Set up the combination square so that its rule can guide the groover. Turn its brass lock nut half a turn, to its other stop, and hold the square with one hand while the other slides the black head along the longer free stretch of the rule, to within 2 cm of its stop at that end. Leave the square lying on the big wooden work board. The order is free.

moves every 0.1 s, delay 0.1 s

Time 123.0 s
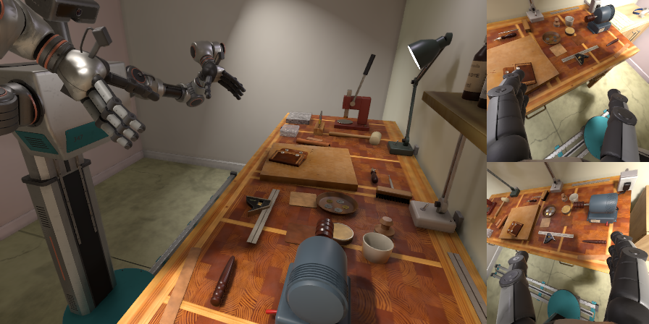C524 R450533384574565517499526403126t500425645i523574647m500574647r477574647e363554335 L480551529545564437421495439126t500576645i523426647m500426647r477426647e433569623

hold
Ri500503499r500503499
Ri500511495r500511495
Ri500517491r500517491
Ri500521487r500521487
Ri500516489r500516489
Ri500511492r500511492
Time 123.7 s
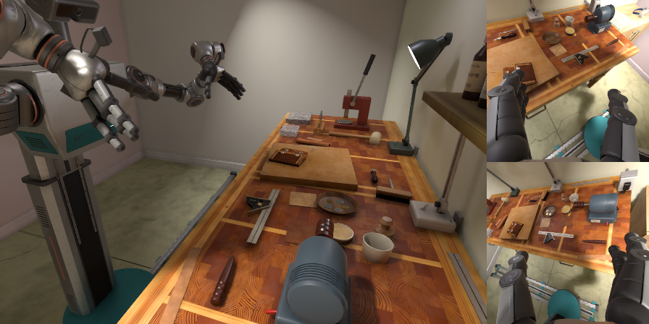C524 R450533384574565517499526403126t500425645i523593637m500574647r477593637e363554335 L480551529545564437421495439126t500576645i523426647m500426647r477426647e433569623

Ri500507495r500507495
hold
Ri500502498r500502498
B500502496
Ri500501499r500501499 B500507485
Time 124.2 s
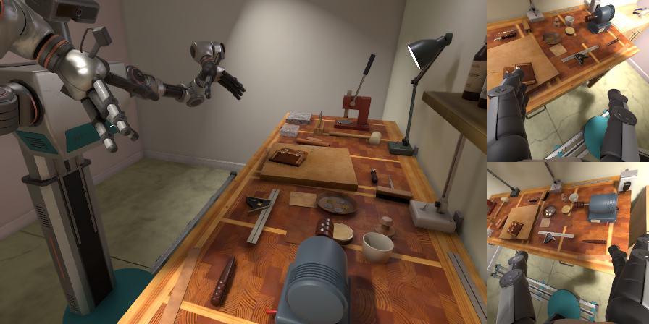C524 R450533384574565517499526403126t500424645i523601631m500574647r477601631e363554335 L480551529544564437421495439126t500576645i523426647m500426647r477426647e433569623

Ri500502498r500502498 B500514471
B500520457
Ri500504496r500504496 B499526446
Ri500504496r500504496 B498530437
Ri500503498r500503498 B496533431
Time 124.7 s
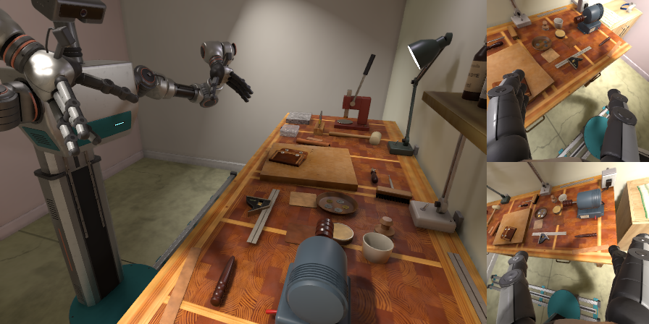C524 R436533379576565505485526405126t500424645i523599632m500574647r477599632e345554342 L488551518534564431412495452126t500576645i523426647m500426647r477426647e451569619

B494534429
Ri500503497r500503497 B492533430
B491531433
B491527440
B491522450
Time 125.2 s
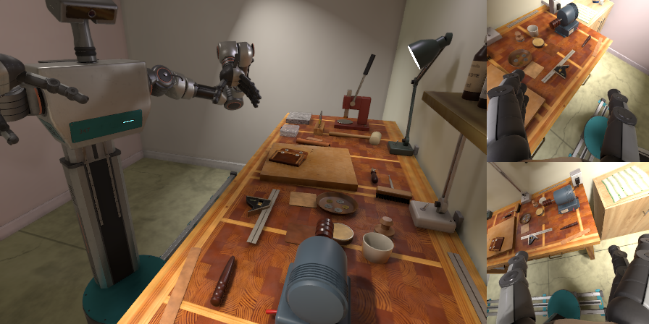C524 R406533378575565485460526412126t500424645i523602629m500574647r477602629e309554366 L493551498515564424403495477126t500576645i523426647m500426647r477426647e485569605

B493516462
B494510475
B497504489
hold
hold
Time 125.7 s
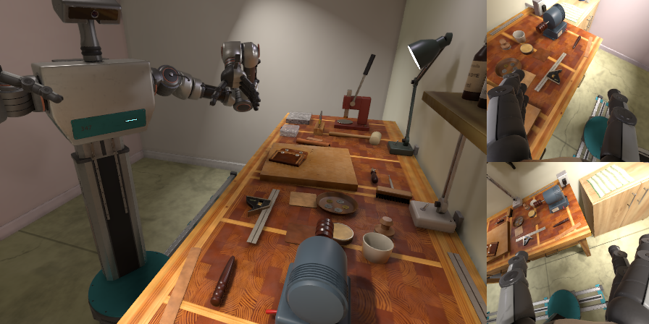C524 R393533380573565477451526417126t500424645i523603629m500574647r477603629e293554382 L492551491507564423401495487126t500576645i523426647m500426647r477426647e498569596

hold
hold
hold
hold
hold
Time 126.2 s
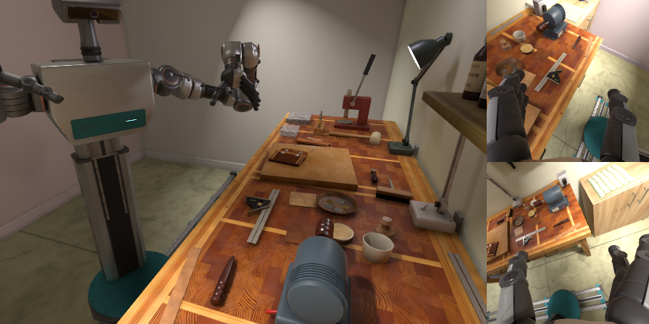C524 R393533380573565477451526417126t500424645i523603629m500574647r477603629e293554381 L492551490507564423401495487126t500576645i523426647m500426647r477426647e498569596

hold
R502501501t500505500m500495500 L501502499501499501500t500495500i500505500m500505500r500505500
R506502504502499500500t500510500m500490500 L501504497501497502500t500489500i500511500m500511500r500511500
R515506509504498501500t500511500m500489500 L503511492503493503500t500488500i500512500m500512500r500512500
R525511513507498502500t500510499m500489499 L505519486506488506500t500490500i500511500m500511500r500511500
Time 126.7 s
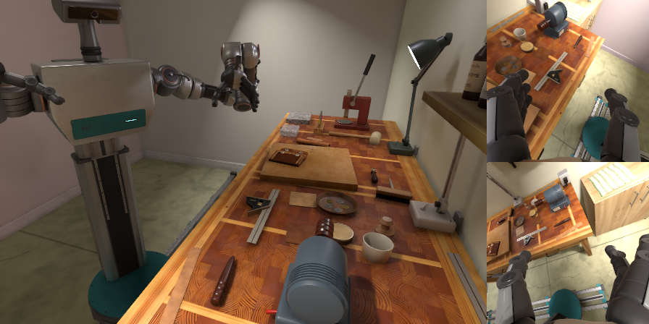C524 R395534381573565480452527417117t500431646i523603629m500566647r477603629e294554381 L492552489508565424402493483116t500568645i523434647m500434647r477434647e498569596

R535515517509497503500t500508499m500489499 L508526480509483509500t500493500i500504500m500504500r500504500
R541517521511496503500t500507500m500489500 L509530476510480511500t500494500i500504500m500504500r500504500
R543518523512495503500t500506500m500488500 L509531475510479511500t500495500i500504500m500504500r500504500
R542517524512495503500t500507500m500487500 L509531476511479510500t500498501
R542517524511496503500t500508500m500488500 L509532476511479510500t500503499i500501500m500501500r500501500
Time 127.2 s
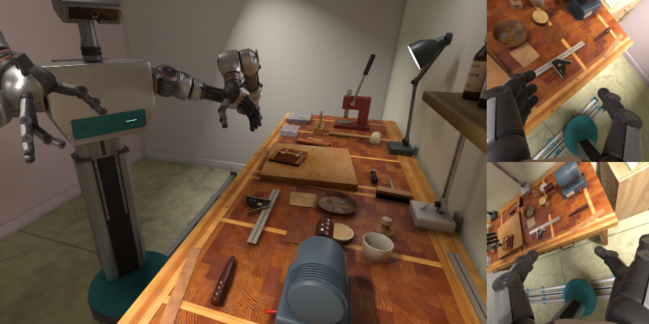C524 R416543393570572498456541420088t500442645i523603629m500549647r477603629e315558378 L497568478518580442416482449097t500558646i523443647m500443647r477443647e504569579

R542518524511496503500t500508500m500488500 L509532476510479511500t500498499i500501500m500501500r500501500
R543518524512495503500t500509500m500488500 L509532476511479511500t500489500i500506500m500506500r500506500e504499464
R543518523512496502500t500509500m500488500 L509532475511479511500t500499500i500501500m500501500r500501500e505489468
R542518523511496502500t500510500m500488500 L510532476510479510500t500494500i500503500m500503500r500503500e503489468
R542518524511496503500t500509500m500495500 L510532476510479510500t500503499i500498500m500498500r500498500e502491469
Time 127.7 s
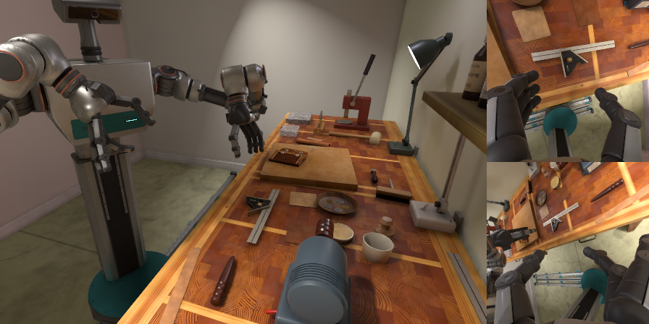C524 R440553406564574520459555427059t500453645i523603629m500531647r477603629e338563381 L502587465518593469448483417090t500555646i523447647m500447647r477447647e506571557

R543518524512496503500t500509500m500495500 L510532476510479511500e499494466
R543518523512496502500t500511500m500496500 L510532476510480511500e497495466
R543519523512496502500t500512500 L509530477509481510500e496495468
R542519524511496503500t500512499m500498500 L509526480508483508500
R542518524511496503500t500504499i500499501m500493499r500499501 L507520485506487506500
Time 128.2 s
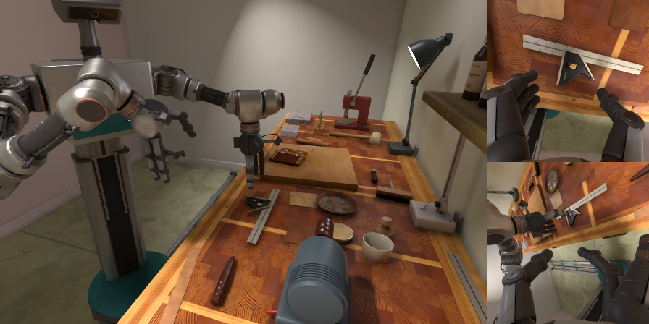C524 R464563420557570543461569438038t500468645i523603629m500523647r477603629e360569390 L507604452506600494486494401093t500557645i523445647m500445647r477445647e505567538

R542517523511496502500t500512496i500495504m500480493r500495504 L504514490504491504500
R539516522510497502500t500504500i500500501m500501500r500500501 L503508494502494502500
R534515519509497502500i500501499r500501499 L501504497
R525511513507498501500 L500501500500499500500
R516506508504499500500 L500500500
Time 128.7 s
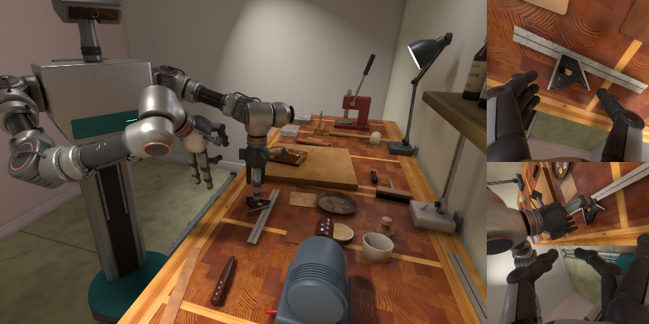C524 R485572432549563560462577450027t500475644i523601630m500520646r477601630e379569404 L509610448500600500500500400094t500557645i523445647m500445647r477445647e502568529

R507502504502500500500
R502501500
hold
R500500500
hold
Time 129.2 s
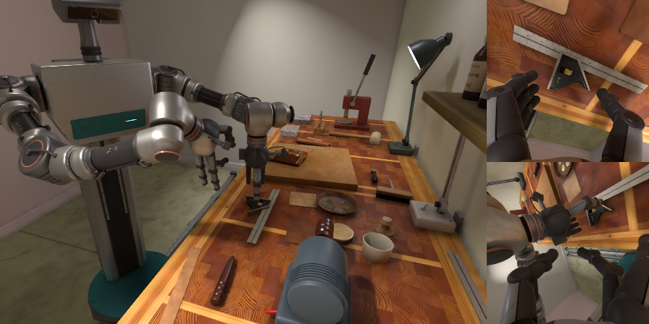C524 R488573433549562562462579452030t500475645i523602629m500523646r477602629e383569407 L509610448500600500500500400094t500557645i523445647m500445647r477445647e502568529

hold
L500503500
L500507500
L500514501
L501521501t500495500i500502500m500502500r500502500
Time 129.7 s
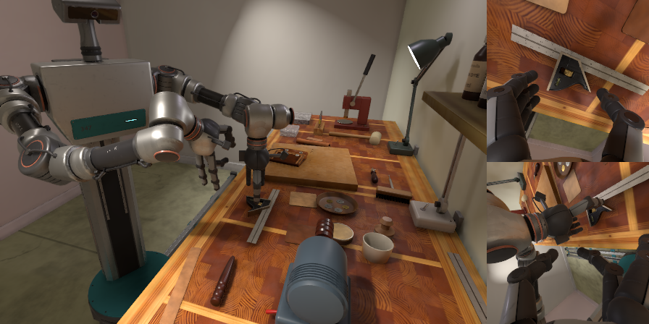C524 R488573434549562562462579452030t500475645i523602629m500523646r477602629e383569407 L509613448500600500500500400094t500557645i523445647m500445647r477445647e502570530

L501523500500501501500t500490500i500508500m500508500r500508500
L500521500t500487500i500511500m500511500r500511500
L500516500i500511500m500511500r500511500
L500510500t500500501i500505500m500505500r500499500
L499509501t500500501i500499500m500499500r500504500
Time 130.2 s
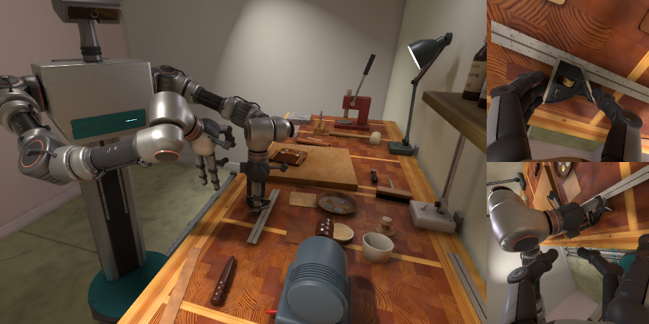C524 R488573434549562562462579452030t500475645i523602629m500523646r477602629e383569407 L509622448499600500499500400075t500549645i523456647m500456647r477451647e501573530

Lt500498501i500498500m500498500
Lt500493500i500503500m500503500r500508500
Lt500491500i500505500m500505500r500508500
Lt500491499m500505500r500509500
Lt500490499i500505500m500505500r500510500
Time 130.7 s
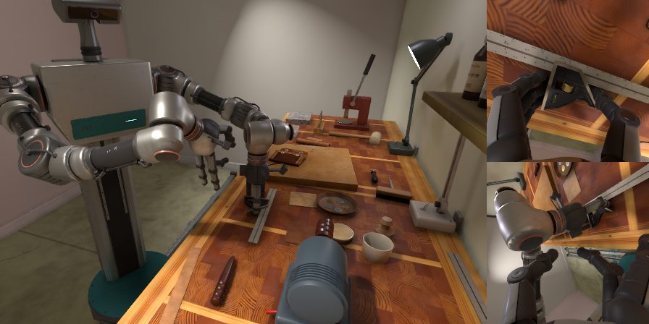C524 R488573434549562562462579452030t500475645i523602629m500523646r477602629e383569407 L509624448499600500499500400072t500548646i523459647m500458647r477453647e501574530

Lt500489499i500504499m500505499r500512499
Lt500488499i500504499m500507499r500513499
Lt500486498i500504499m500507499r500514499
Lt500485499i500504500m500508500
hold
L500498500t500484498i500503500m500509499r500515499
L500496500t500483498i500503500r500516499
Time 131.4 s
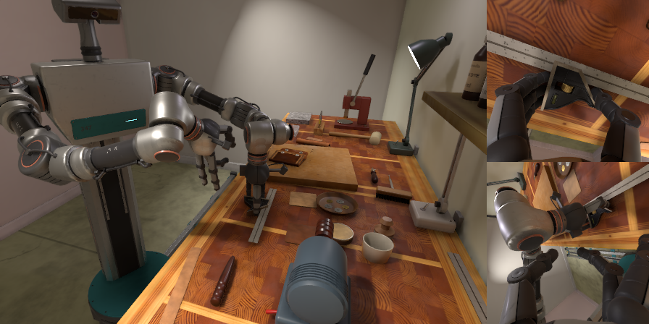C524 R488573434549562562462579452030t500475645i523602629m500523646r477602629e383569407 L509624448499600500499500400069t500546645i523465646m500459647r477453646e501574530

L500490500t500482498i500504500m500510499
L500481500t500481498r500517499
L500475500499499500500
L500472500499498501500t500479497i500505499m500511499r500518499
L499473501499496503500
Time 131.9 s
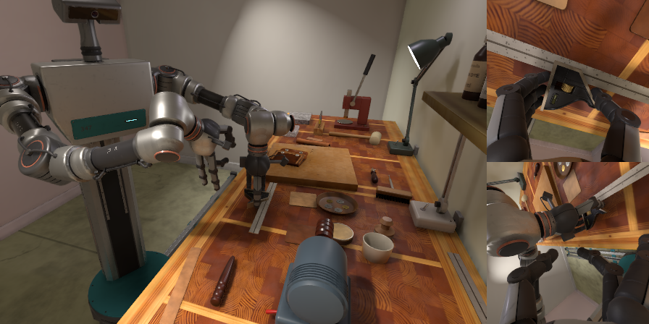C524 R488573434549562562462579452030t500475645i523602629m500523646r477602629e383569407 L509615448499600499500499400069t500546645i523465646m500459647r477454646e502571530

L499477501499492505500t500477497i500506499m500512499r500519499
L499481502498487507500e504491504
L498485503497483510500t500475496i500506499m500513498r500520498e504495509
L498487503496482511500
L498488503496481511500t500474496i500507499m500514498r500521498
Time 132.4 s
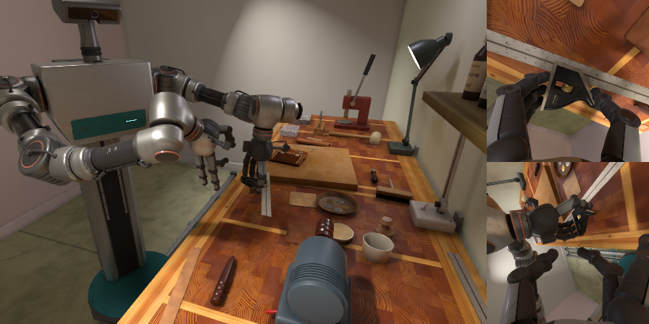C524 R488573433549562562462579452030t500475645i523602629m500523646r477602629e383569407 L508604449486599494523497403068t500546645i523465646m500460647r477454646e504566532

L497488503496481512500t500473495i500508498
L497489503496481512500
L497488503496481511500t500471495m500515498r500522498
L497488503496481511500
L497488503496482511500t500470494i500509498m500516497r500523497
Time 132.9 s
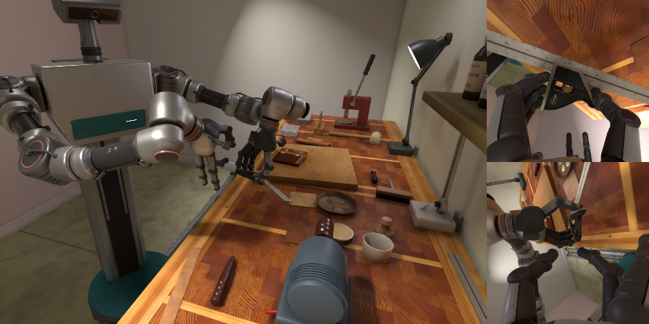C524 R488573433549562562462579452030t500475645i523602629m500523646r477602629e383569407 L506598450470593478557499418068t500545645i523466646m500460647r477454646e504570538

L497489504497482512500t500469494i500510499
L497489504497481512500t500468493i500510498m500517497r500524497
L497489503496481511500
L497489503496483510500
L497490503497486509500
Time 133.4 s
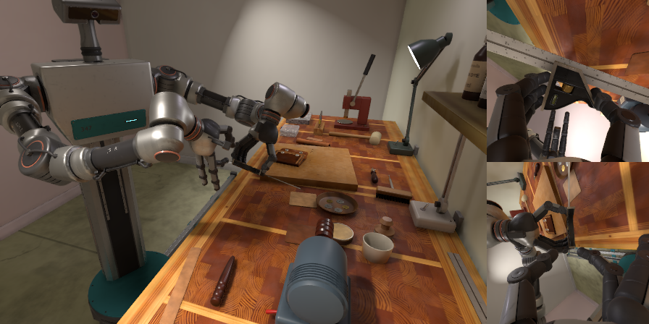C524 R488573434549562562462579452030t500475645i523602629m500523646r477602629e383569407 L504592452461583460582511443068t500545645i523466646m500460647r477454646e504574547

L498493503498489507500
L498496502498493504500
L499498501499496502500
L500498500
hold
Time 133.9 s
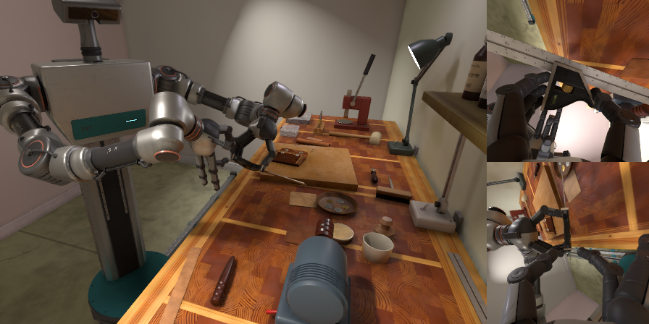C524 R488573434549562562462579452030t500475645i523602629m500523646r477602629e383569407 L503589452461578451588517457068t500545645i523466646m500460647r477454646e504577553

hold
hold
R501501502501501501500
R503504505502502502500
R508509511503505505500
R512513516505508509500
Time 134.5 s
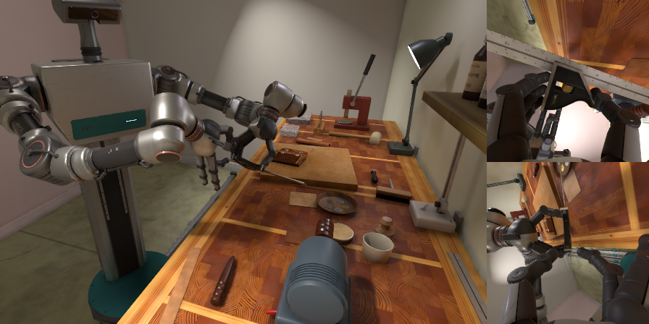C524 R488574435549562562460579453030t500475645i523602629m500523646r477602629e384570408 L503589452461578451588517456068t500545645i523466646m500460647r477454646e504577553

R515516519507509511500
R516517520507510511500
R514518519506510510500
R513517517506509509500t500503500m500498500
R512516516506509508500t500503499m500496499
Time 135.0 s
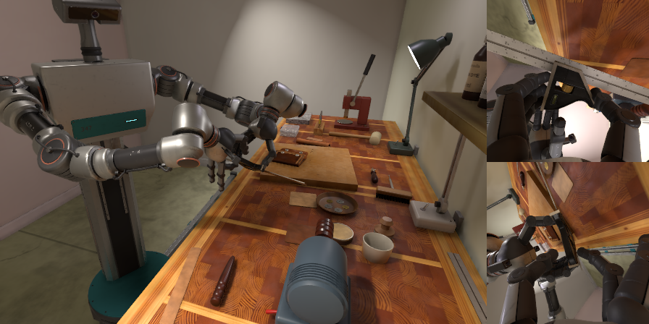C524 R496583444547563561439574471030t500475645i523602629m500523646r477602629e389571415 L504589452461578451588517456068t500545645i523466646m500460647r477454646e504577553

R511515515506508507500t500512496i500497503m500482494r500497503
R508511511505506506500t500503500i500501500m500497500r500501500
R505507508503505504500t500509497i500498502m500488496r500498502
R503504504t500512496i500495504m500482493r500495504
Rt500507498i500492507m500489496r500492507
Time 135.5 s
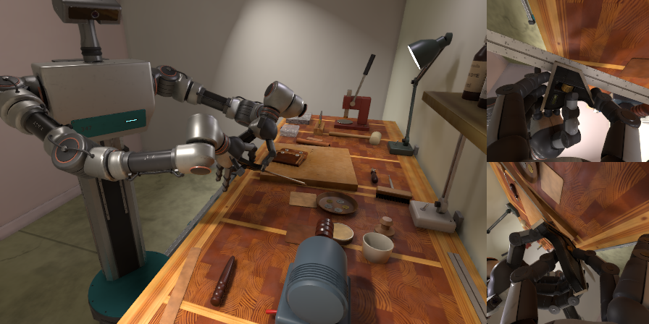C524 R502590451548563561427567488015t500482643i523602630m500514645r477602630e393572421 L504589452461578451588517456068t500545645i523466646m500460647r477454646e504577553

R500500500500500500500t500504500i500493506m500495499r500493506
Rt500503500i500495504m500496499r500495504
Rt500502500m500497500
Rt500501500m500498500 L499499500
Rt500503499i500502499m500495498r500502499
Rt500511495i500503498m500481491r500503498
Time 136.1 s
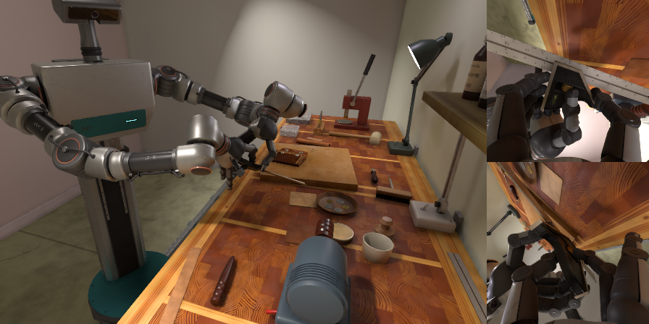C524 R502590452548563561427567488012t500484644i523591638m500514645r477591638e393572421 L504589452461578451588517456068t500545645i523466646m500460646r477454646e504577553

R500500501500500500500t500521490m500468482
R500500500500501501500t500524487i500499500m500464477r500499500
R500500500t500525487i500498501m500464477r500498501
R500500500500500500500i500498502r500498502
R500500500500499499500i500494504m500464477r500494504
R500500500497496496500i500495503r500495503
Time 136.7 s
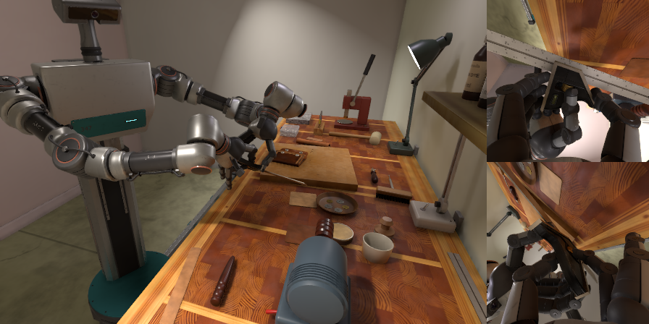C524 R502590452548563561426566489009t500486643i523591639m500513644r477591639e393572421 L504589452461578451588517456067t500545645i523466646m500460646r477454646e504577553

R500500500493491491500i500499501r500499501e501502503
R500500500489485486500
R501500500486481481500
R501500501483477477500t500519491i500503498m500470483r500503498
R500500500482475476500m500470484
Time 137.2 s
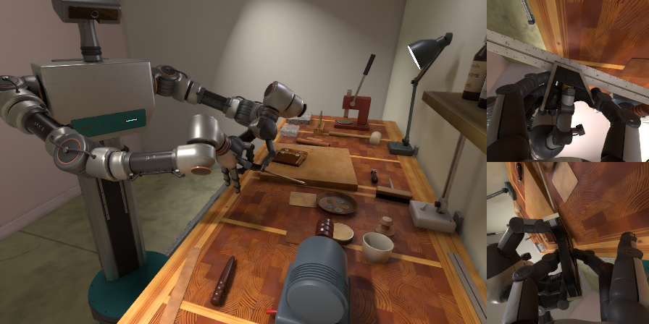C524 R502591452548563561451577459009t500486643i523587642m500512644r477587642e394573422 L504589452461578451588517456067t500545645i523466646m500460646r477454646e504577553

R500500500482476477500t500521490m500467481
R500500501484479479500t500524487m500464477
R500499501488484484500i500503498r500503498
R500499501492489489500
R500500500496495494500
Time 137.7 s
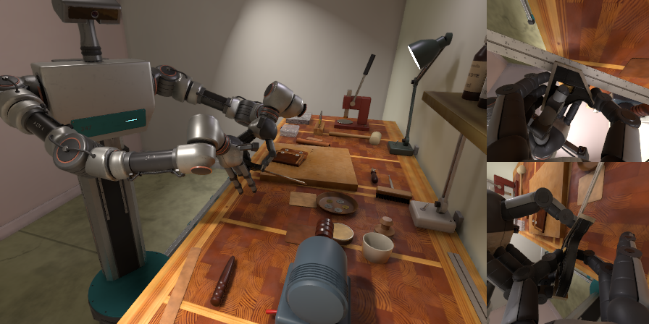C524 R502591452547564561501569427009t500486643i523586642m500512644r477586642e394572421 L504589452461578451588517456067t500545645i523466646m500460646r477454646e504577553

R500500500
hold
hold
Rt500513495i500501499m500480491r500501499
R500500501502501502500t500501500i500501500m500499500r500501500
R500500501509511511500t500499500m500501500
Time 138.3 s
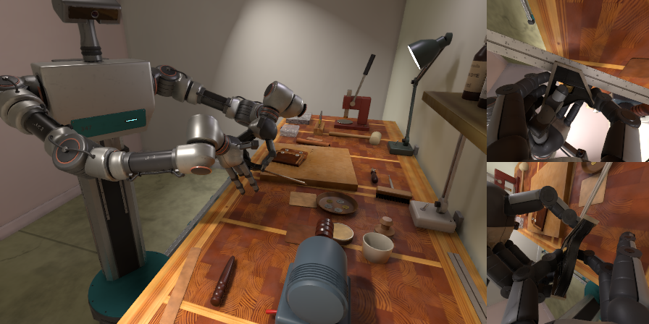C524 R502591452548563561504568426010t500485643i523585642m500513644r477585642e393572421 L504589452461578451588517456067t500545645i523466646m500460646r477454646e504577553

R500500501516521520500i500501499r500501499
R500500500521528527500m500498499
R500500500523531530500m500498500
R500500500522529529500i500499501r500499501
R500500500519526525500t500501500i500515489m500497499r500515489
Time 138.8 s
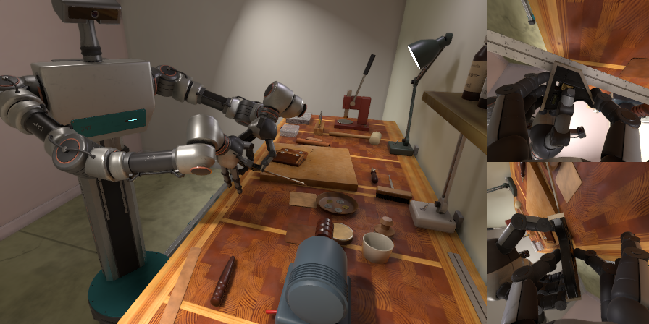C524 R502591452548563561445576465014t500484643i523586642m500516645r477586642e393572421 L503589452461578451588517456067t500545645i523466646m500460646r477454646e504577553

R500500500512516515500t500512496i500512491m500480492r500512491
R500500500504505506500t500522490i500508494m500466481r500508494
R500499500501501502500t500523489i500499501m500466480r500499500
Rt500516493i500496503m500475487r500496503
Rt500514494i500495503m500477489r500496503
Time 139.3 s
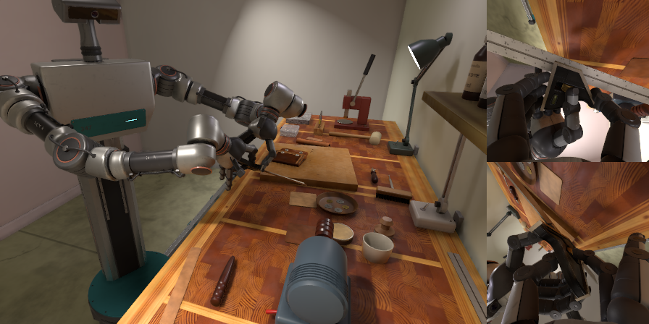C524 R502591452548563561426566489009t500486643i523594637m500513644r477592638e394572421 L503589452461578451588517456067t500545645i523466646m500460646r477454646e504577553

R499500500499499499500t500517492m500473486r500498501
R499500500497496495500t500520490i500498501m500469482
R500500500494492491500t500522488i500495503m500466479
R500499500489486486500t500521489i500494504m500467480r500496502e501503503
R500499500485480481500t500516492i500493504m500475486r500494504
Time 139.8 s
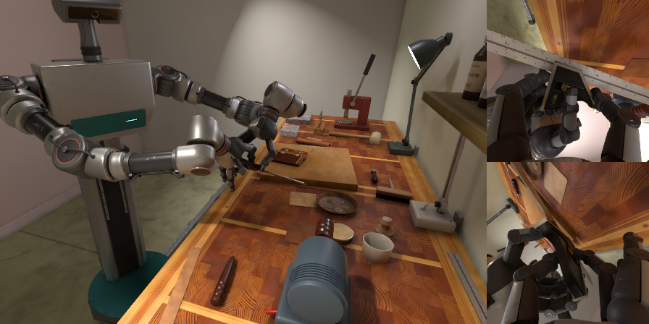C524 R502591452548563561435572477009t500486643i523587641m500513645r477589640e393572421 L503589452461578451588517456067t500545645i523466646m500460646r477454646e504577553

R500500501483477478500t500514493i500496502m500477488r500494504
R500500500482476476500t500517492i500499500m500473485r500496502
R499499500482476476500t500520490i500499500m500469482r500501499
R499499500484478479500t500522488i500498500m500466479r500502499
R500500500488484484500t500523487i500497501m500464477r500499500
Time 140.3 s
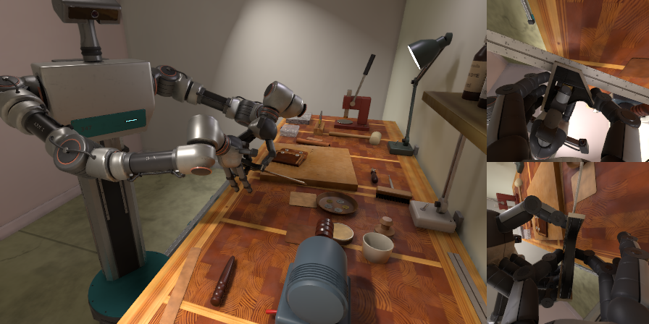C524 R502591452548563561487574434009t500486643i523581644m500513645r477583643e393573422 L503589452461578451588517456067t500545645i523466646m500460646r477454646e504577553

R500500500492490489500t500525486i500497501m500463476r500499500
R499500500496495495500
Rt500525487r500498501
Lt500468494i500511498
R500499500r500496502
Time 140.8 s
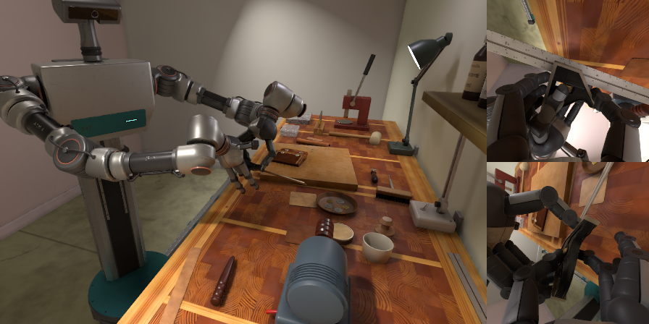C524 R502591452548563561505567426009t500486643i523578645m500513645r477582644e393573421 L503589452461578451588517456067t500545645i523466646m500460646r477454646e504577553

Rt500519491m500470484r500498501
Rt500507498m500489496r500501500
R499499500501501502500t500499500m500500501r500502499
R499500500508511511500t500499500m500501500
R500500501516522520500
R500500500521528527500
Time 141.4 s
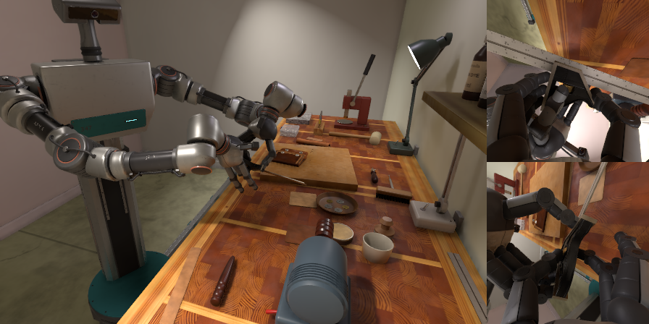C524 R502590452548563561494571430013t500484644i523578645m500515646r477581644e394572421 L503589452461578451588517456067t500545645i523466646m500460646r477454646e504577553

R500500500523530530500
R500500500522530529500m500498499
R500500500519526525500t500502500i500524485m500495499r500521486
R500500500512516515500t500513495i500520488m500479491r500516489
Rt500523488i500509495m500465480r500507496
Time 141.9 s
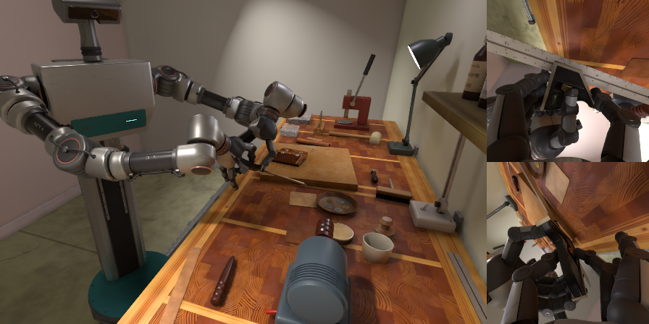C524 R502591452548563561431570482014t500484644i523583642m500515645r477586641e393572421 L503589452461578451588517456067t500545645i523466646m500460646r477454646e504577553

R499499500501501501500t500524488i500495503m500465479r500494504
Rt500517492m500474486r500493505
Rt500511495i500493504m500482492r500493504
R500499500499499499500t500510496i500493504m500485493r500493504
R500499500497496496500i500493504r500493504
